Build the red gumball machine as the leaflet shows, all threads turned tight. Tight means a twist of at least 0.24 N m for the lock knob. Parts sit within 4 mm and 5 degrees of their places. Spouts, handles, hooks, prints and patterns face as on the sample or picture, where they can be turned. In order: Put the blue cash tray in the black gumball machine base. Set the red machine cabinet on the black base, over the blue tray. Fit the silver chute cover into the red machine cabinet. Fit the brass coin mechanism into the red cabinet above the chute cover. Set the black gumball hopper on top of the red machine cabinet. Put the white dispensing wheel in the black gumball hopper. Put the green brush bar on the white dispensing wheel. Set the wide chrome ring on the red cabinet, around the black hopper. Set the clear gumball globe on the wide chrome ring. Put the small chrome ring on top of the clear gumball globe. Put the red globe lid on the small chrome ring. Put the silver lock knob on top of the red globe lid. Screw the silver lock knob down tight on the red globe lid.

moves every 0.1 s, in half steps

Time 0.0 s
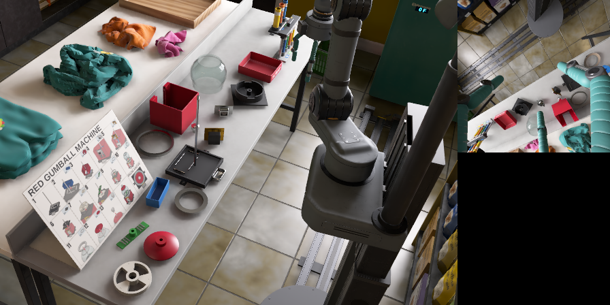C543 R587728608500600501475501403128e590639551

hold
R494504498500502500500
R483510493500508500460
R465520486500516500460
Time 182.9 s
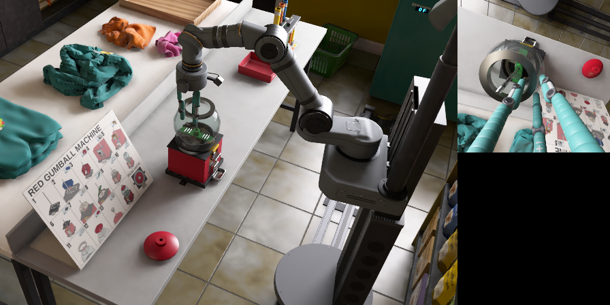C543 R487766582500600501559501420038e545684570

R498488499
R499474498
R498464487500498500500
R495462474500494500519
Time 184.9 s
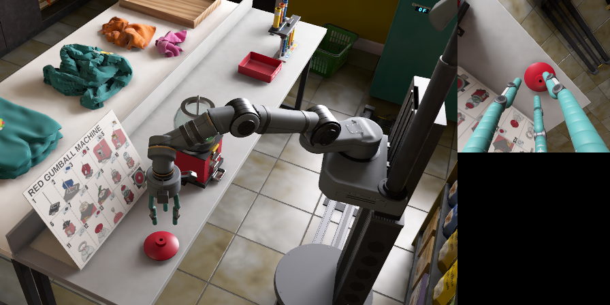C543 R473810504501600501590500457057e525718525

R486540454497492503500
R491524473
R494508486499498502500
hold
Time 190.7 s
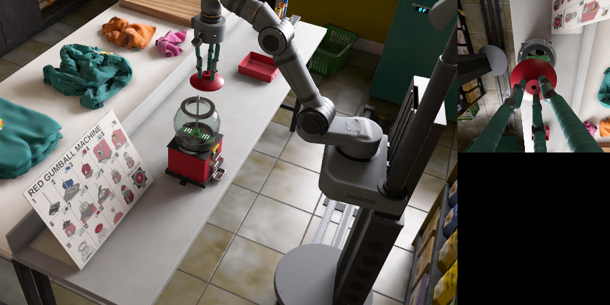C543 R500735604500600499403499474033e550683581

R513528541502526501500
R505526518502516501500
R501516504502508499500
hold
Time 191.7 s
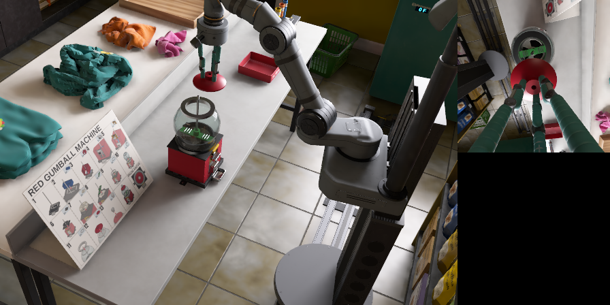C543 R502741610500600499401500488033e551684581

R490500483499500502500
R479500465
R472500452
R468502445502500501500
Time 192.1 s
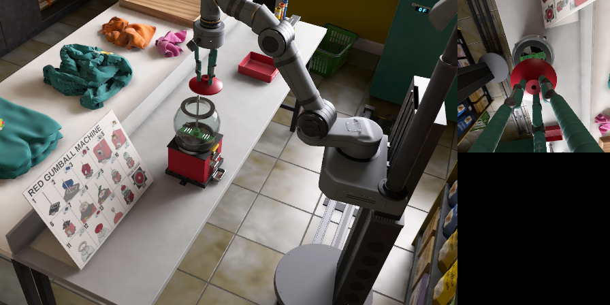C543 R498741603499600499401499488033e549684578

R469504447
R477506464499500502500
R488510482e494508484
hold
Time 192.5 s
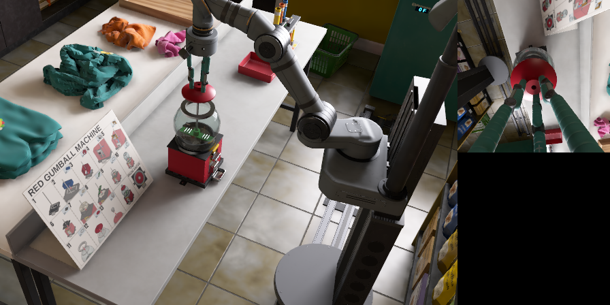C543 R493743595498600499401498488033e546686573

hold
hold
R502502501
R500506500
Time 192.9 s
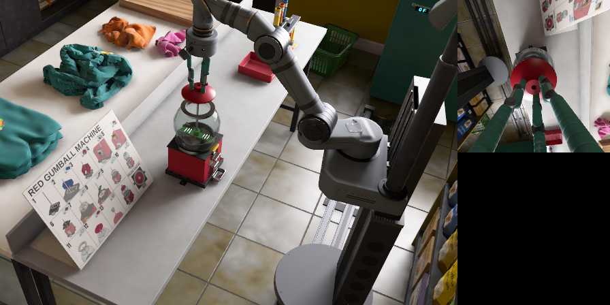C543 R493743595498600499401498488033e546686572

R500508500
R500510500
R502510501
R502508501
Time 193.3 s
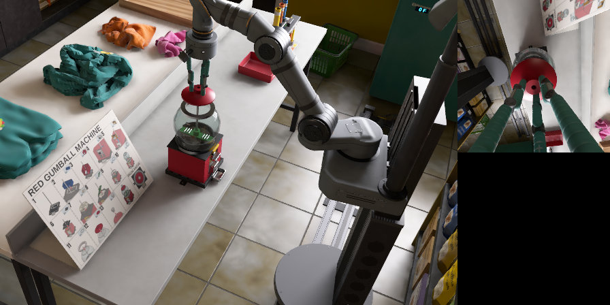C543 R493746595498600499401498488033e547686572

R500508500
R501510498
R500510500
R500508500
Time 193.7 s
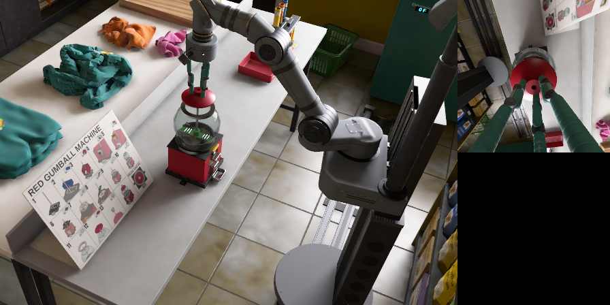C543 R493748595498600499401498488033e547686571

R500508500
R500508500
R502508501
R502510501
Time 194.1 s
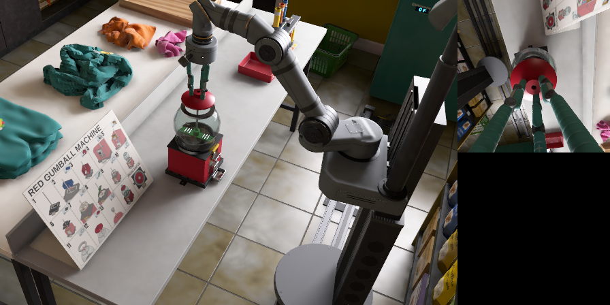C543 R493750595498600499401498488033e547686571

R501510498
R500508500
R500508500
R500510500
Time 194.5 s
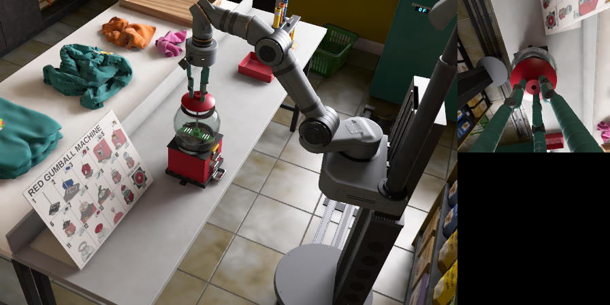C543 R493752595498600499401498488033e547687570

R500510500
R502508499
R502508499
R500508500
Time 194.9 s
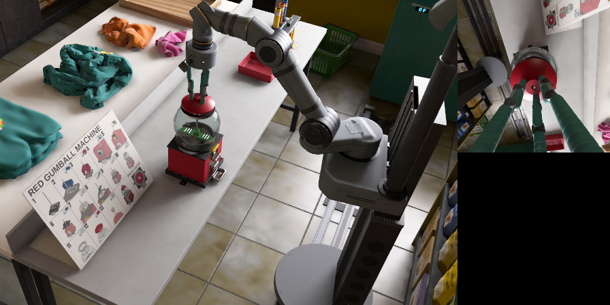C543 R493754595498600500401498488033e548687569

R500510500
R500510500
R500510500
R501508498
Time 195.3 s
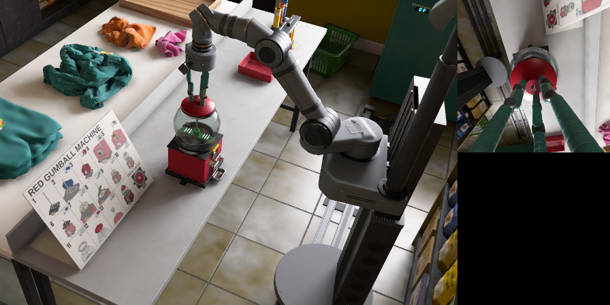C543 R493757595498600499401498488033e547687569

R501506498
hold
hold
R500502500
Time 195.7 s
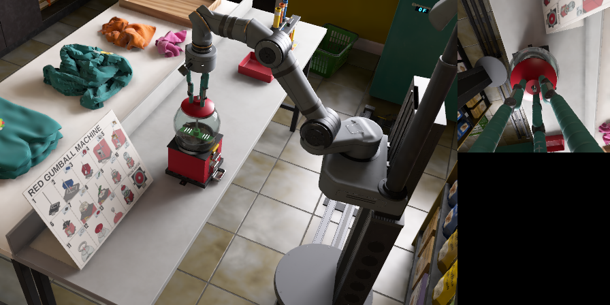C543 R493757595498600500401498488033e547687569

R499502502
R499504502
R499508502
R499510502
R498500501
